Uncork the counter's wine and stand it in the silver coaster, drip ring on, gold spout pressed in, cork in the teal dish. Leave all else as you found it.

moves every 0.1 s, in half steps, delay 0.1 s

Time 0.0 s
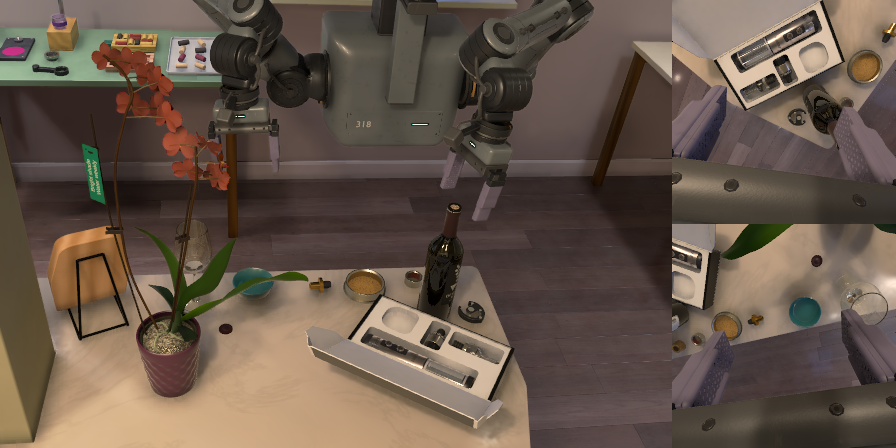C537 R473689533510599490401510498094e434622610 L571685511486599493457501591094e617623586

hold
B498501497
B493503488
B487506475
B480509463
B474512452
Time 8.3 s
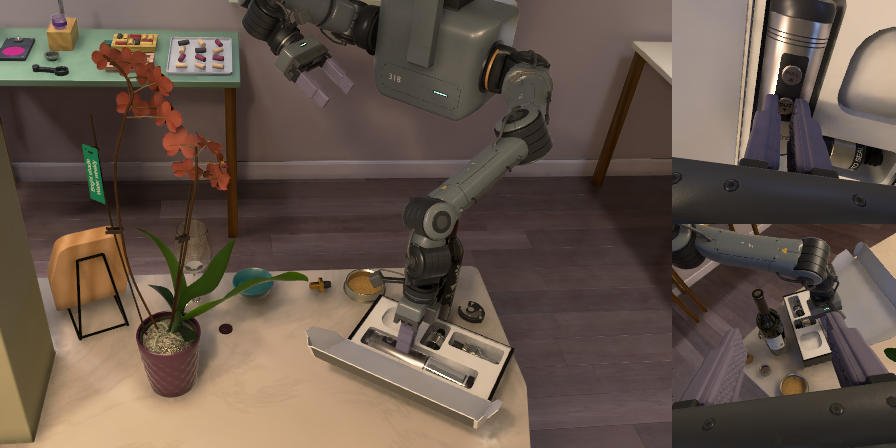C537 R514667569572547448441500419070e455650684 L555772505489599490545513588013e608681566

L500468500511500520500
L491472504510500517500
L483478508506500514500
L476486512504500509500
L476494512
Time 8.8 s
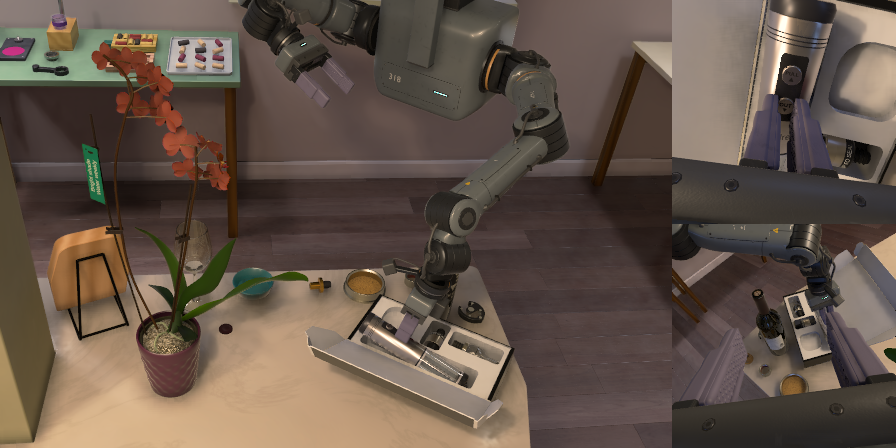C537 R514667569572547448441500419070e455650684 L553765506474597499543513589013e616679565

L476500512498500499500
L483504508497500497500
L491504504
L496504501501500498540
L498502499501500498540
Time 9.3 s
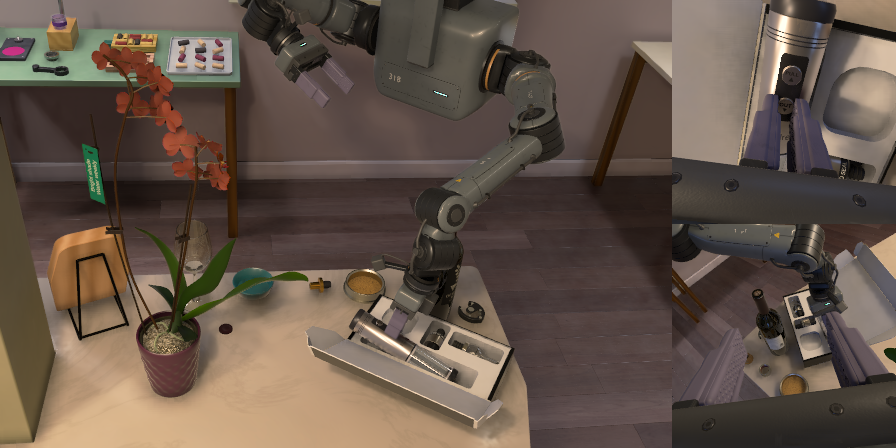C537 R514667569572547448441500419070e455650684 L548766509475597498543513589013e614679565

L500500500500500500540
L500500500500500500540
L502502501500500500533
hold
hold
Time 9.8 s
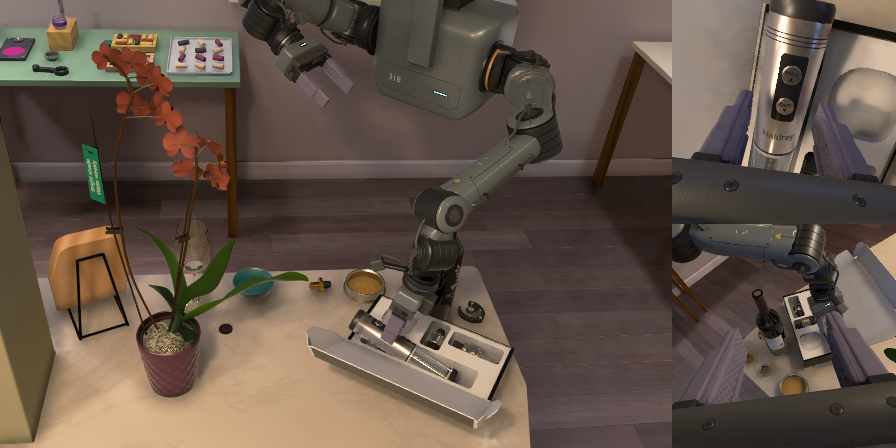C537 R514667569572547448441500419070e455650684 L548766509475597498543513589053e614679565

hold
hold
hold
L498500501
L490500506
L479500509499500498500
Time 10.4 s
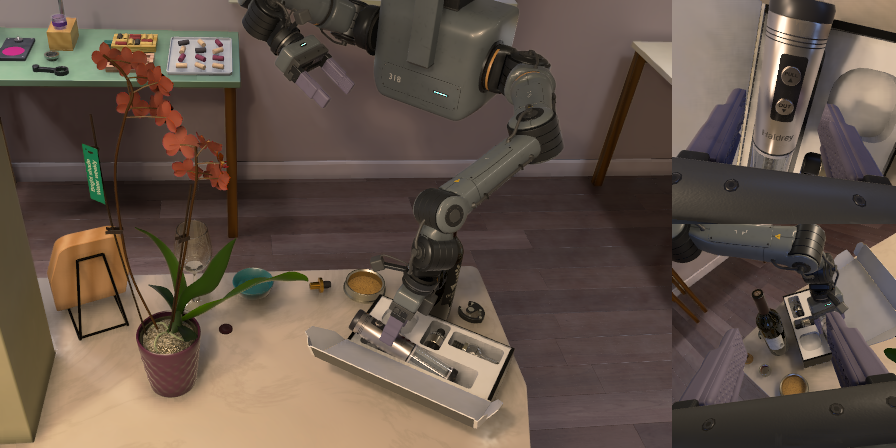C537 R514667569572547448441500419070e455650684 L548766509475597498543513589064e614679565

L474504509497500495500
L472506511496498491500
L474510511494498486500
L476514510491498481500
L481516507488496476500
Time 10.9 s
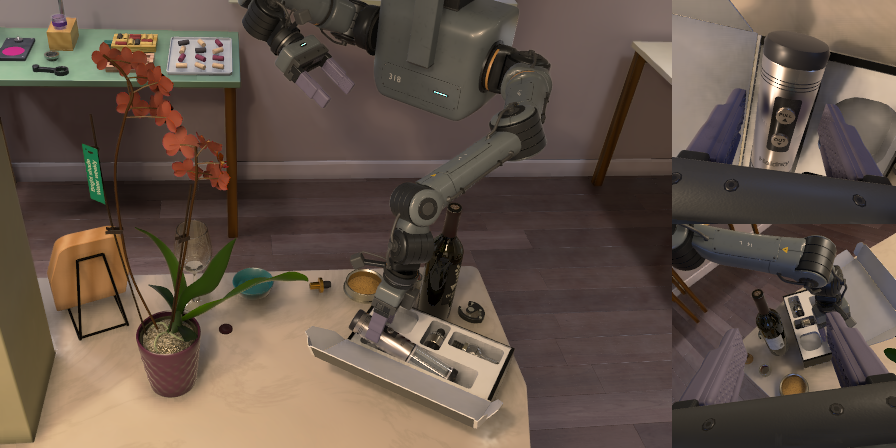C537 R514667569572547448441500419070e455650684 L541768512484599494544513589064e605680567

L486516506488496476500
L490514506490496478500
L493510504492498483500
hold
L498500499499500498500
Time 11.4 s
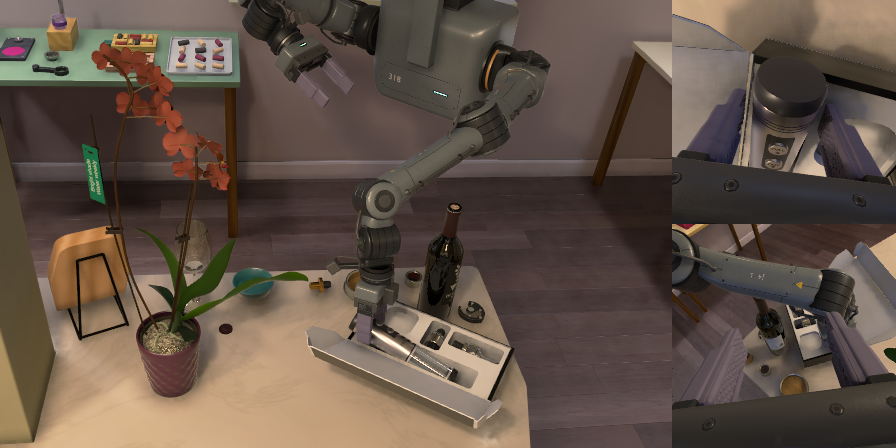C537 R514667569572547448441500419070e455650684 L538771513503599485544512589064e588682573

R500500500
L500502500500500500466
hold
hold
hold
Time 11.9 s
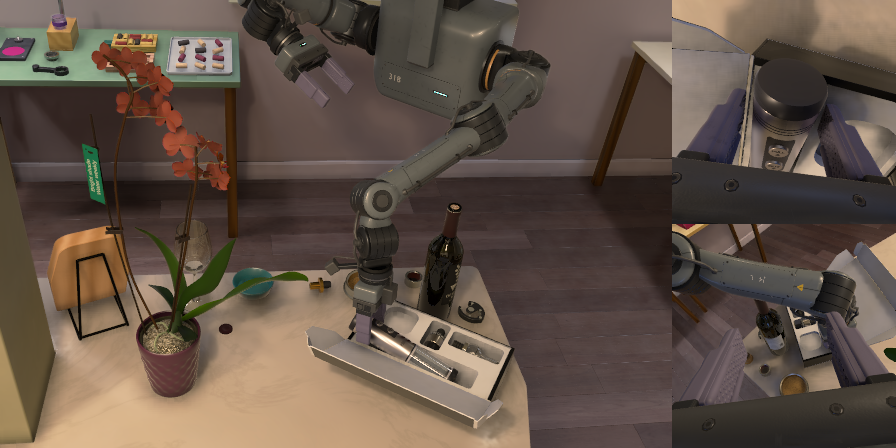C537 R514667569572547448441500419070e455650684 L538772513503599485543513589064e587683574

hold
hold
hold
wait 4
R498498501499500502500
R496498505501502504500
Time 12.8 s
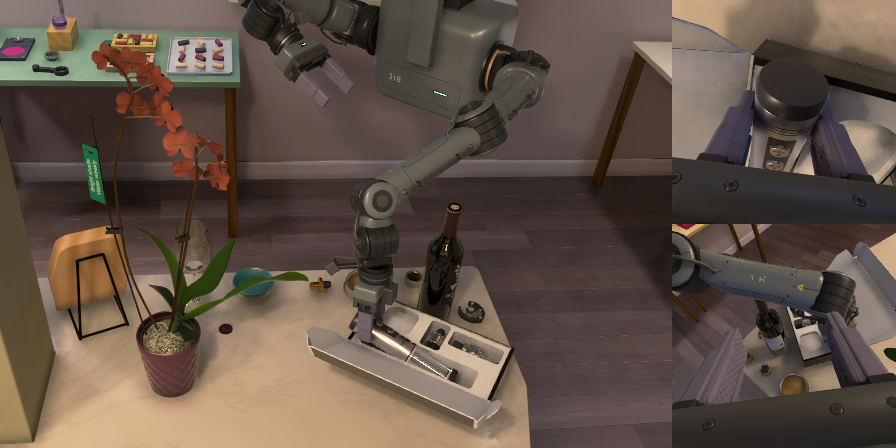C537 R514667569572547448441500419070e455650684 L538772513503599485543513589048e587683574

R493496510501502504500
R488494513500502506500e503480519
R483494516500504508500e504472528
R479492521499506510500e505468535
R476490526501508511500e505466541
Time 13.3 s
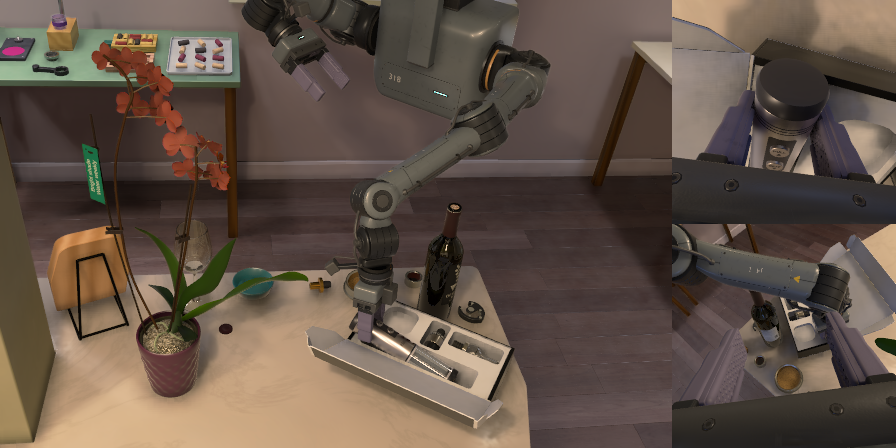C537 R511665573567551446439496421070e456645689 L538772513503599485543513589048e587683574

R472488532501508511500e508464546
R467488534499510512500e510464553
R462486539499512512500e512464560
R460484545499512510500e515464565
R459484549502512509500e516468567
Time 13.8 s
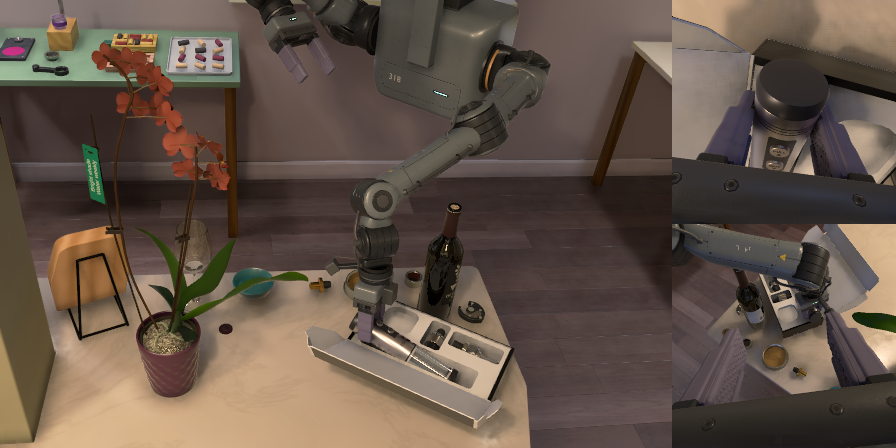C537 R502662582556557440433489427070e458636702 L538772513503599485543513589048e587683574

R456484552500514506500e517472571
R457484556498516506500e518476576
R458484559499516504500e519480580
R462484562498514501500e519486578
R464486562497514497500e519494580
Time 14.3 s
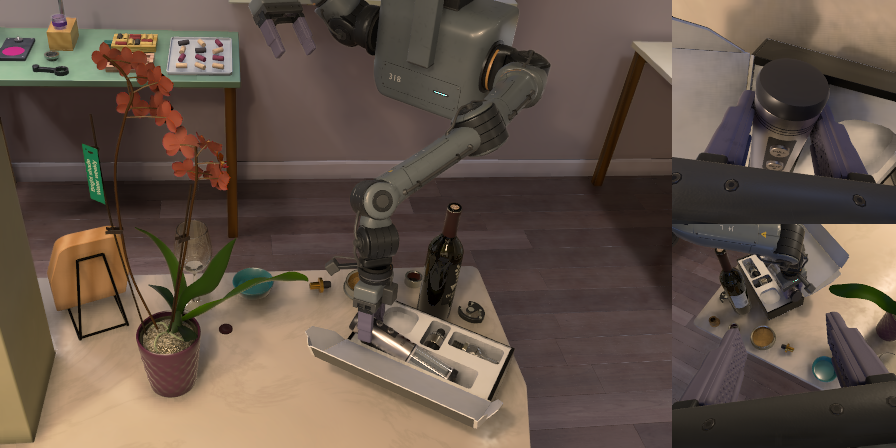C537 R491657598544559432424485437070e463629723 L538772513503599485544513589048e587683574

R468488562497514495500e519502578
R474490561497512495500e521508574
R481490561496510493500e519512574
R488492559494508490500e516516569
R493496554494508490500e515520565
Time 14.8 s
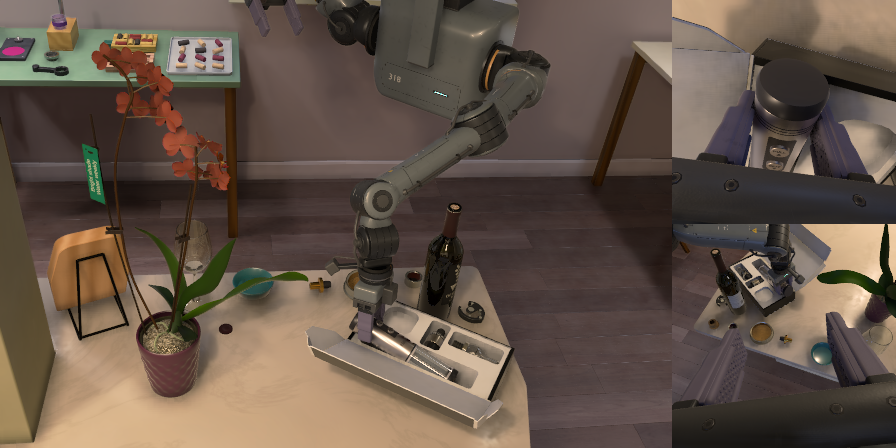C537 R484654613539554426417487446070e468630744 L538772513503599485544513589048e587683574

R497498549495506488500e513524558
R502500544495504488500e511526551
R505500541495502488500e508528546
R509500536495502488500e508528540
R510500530496500491500e505526533
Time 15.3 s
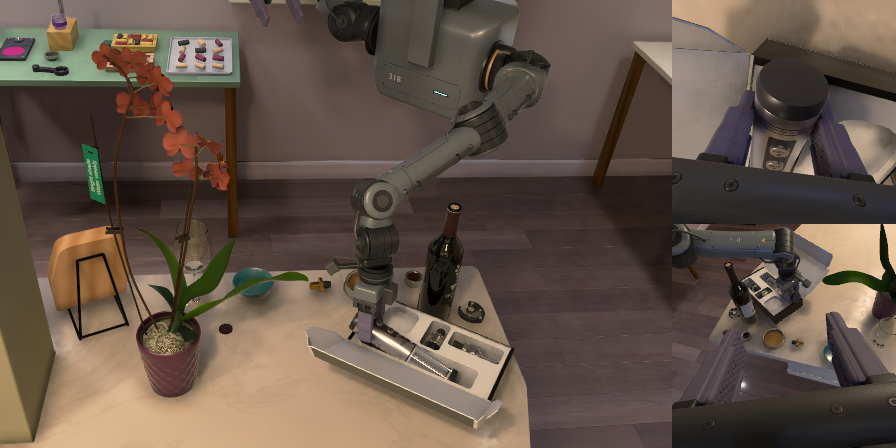C537 R484654628541545421413494452070e471637760 L538772513503599485544513589048e587683574

R511500526496500491500e504522528
R510502522496500491500e504520524
R510502515496498493500e501518517
R507500510497498495500
R506500508
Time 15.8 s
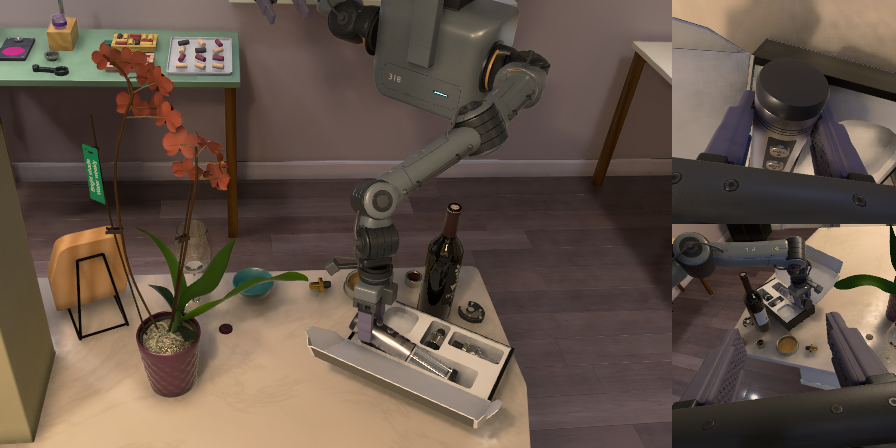C537 R487654634545538419413499451070e472643767 L538772513503599485544513589048e587683574

R505500505501500498500
R501500502
hold
hold
R492520500493498496500 L502480499504500507500
R484542499486496492500 L507458498508500515500
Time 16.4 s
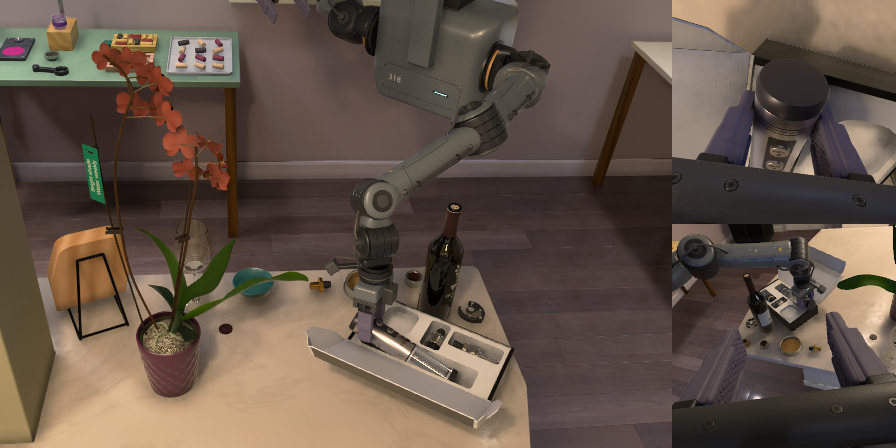C537 R487654635545538419413500451070e472645769 L538772513503599485544513589048e587683574

R480560496482496491500e471554508 L513432491510498522500
R477574493479494488500e470554502 L510414493512500524500
R479580486477494487500 L510402494512500524500
R486580475479494488500 L510396494512500522500
R498574462482496489500 L513392497510498522500
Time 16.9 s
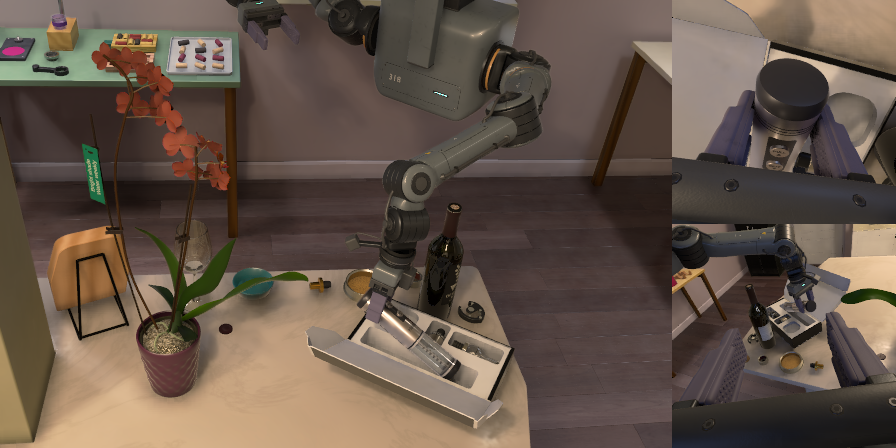C537 R482671633552518416415500447070e464659769 L540753512483598495541512591048e604672568

R512564449486498490500 L518394501508496523500
R530548440491500493500 L526400510506492523500
R541530435497504497500e449654431 L533404516506488523500
R551514431e461658410 L536404521504486524500
R561502430503504503500 L541404524504486524500
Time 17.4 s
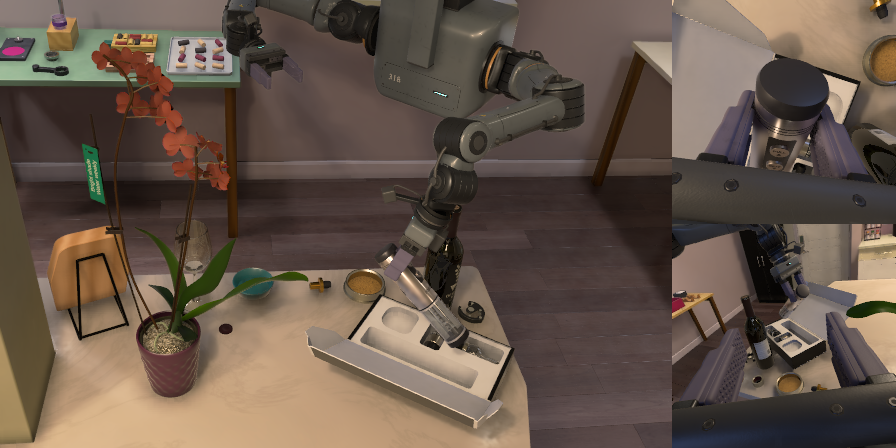C537 R487686619553504416416500446070e449689756 L546725514462592501532513594048e625662568

R567494432507506504500 L542402528504484524500
R570488435509506507500 L539402532504484524500
R572482437510506507500 L538404536504484524500
R571478441511506505500 L538404536503484526500
R572476443511506505500 L537404538503482526500
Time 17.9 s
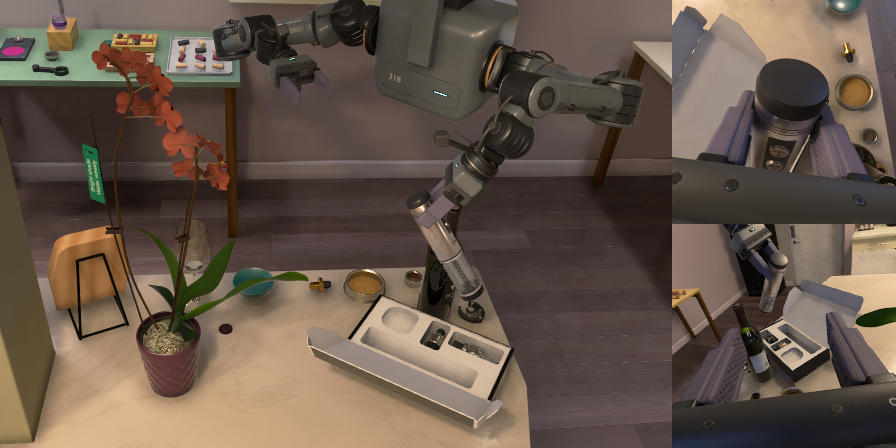C537 R505684601549511414413500450070e443711721 L557699522442581496514515598048e652661572

R572476445511506505500 L535406539503482526500
R573472448509506505500 L532406540503482528500
R574472450509506505500e524438386 L534410543504480530500
R576472453509504505500e532428395 L532416542504480530500
R577470455509504505500 L527424543504480530500
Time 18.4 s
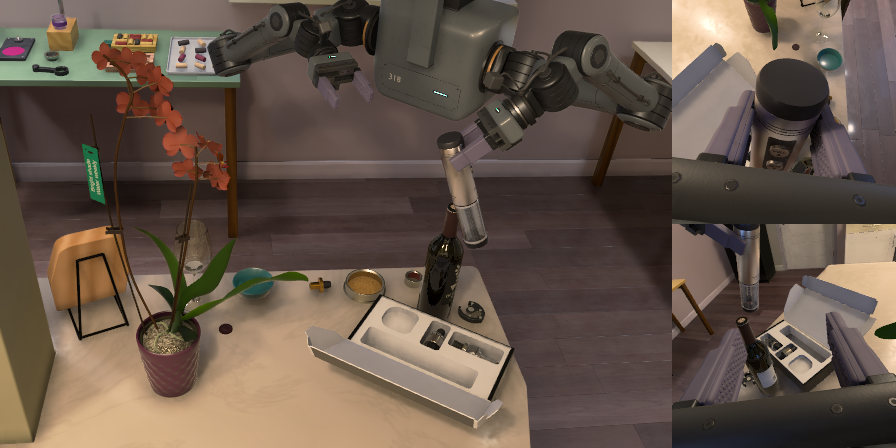C537 R525677585544522413411500455070e446702686 L567673533424563486492512599048e673666580

R578470458509506505500 L523434542504480530500
R580470460507506504500 L520448539504480530500
R581470465507504504500 L515468535503484528500
R584470468508504502500 L512488530502486523500
R583472470506504502500 L507508521502490515500
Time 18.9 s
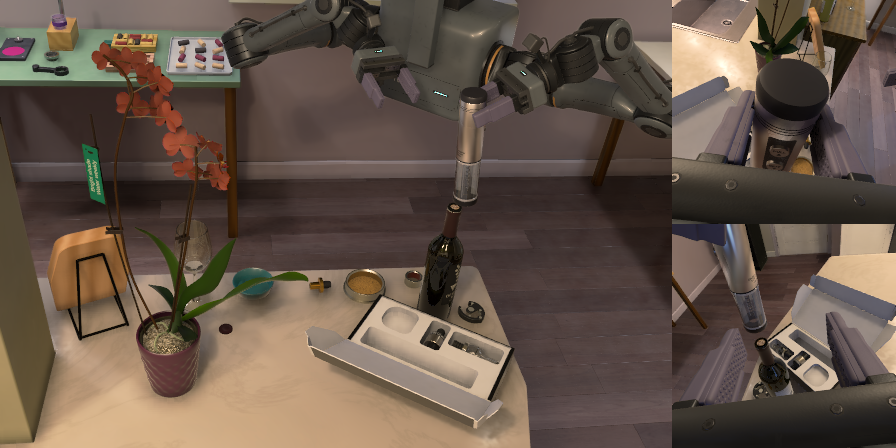C537 R547669574539531413409500459070e460683660 L573658544413541473472504596048e687675590

R580474475 L505522512502494509500
R568478482502502501500 L503528505
R556482487 L501524502
R531490492500502500500 L500514500
R509496498
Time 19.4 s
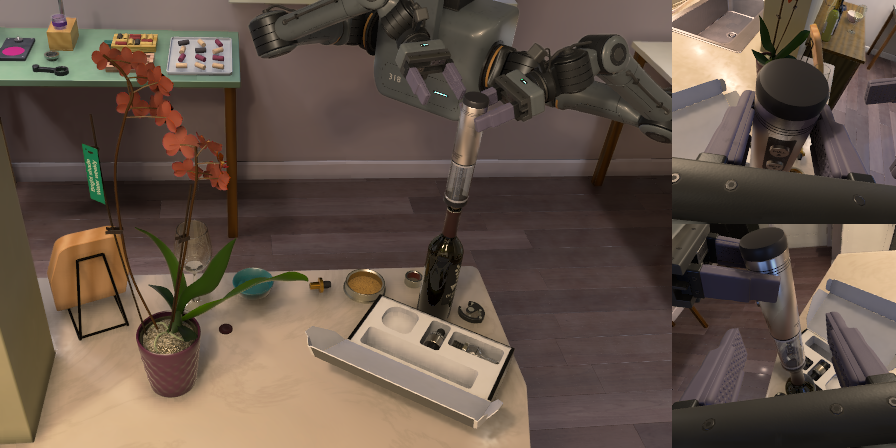C537 R567663568537534413408500461070e478670648 L574663548412534468466500594048e693681595

L498500499
R500500500
hold
hold
L502500499
L502504499
